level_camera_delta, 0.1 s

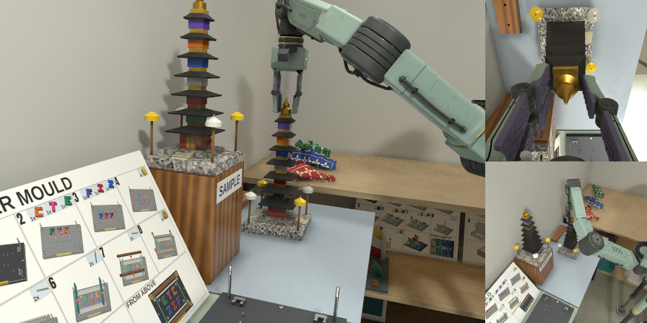R 118 95 1155, 0 100 -1, 95 0 -32, 34. Base. Camera 427, 1 21 98, 100 -5 0

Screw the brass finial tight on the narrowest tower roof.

R500500500500488500482 B500500500
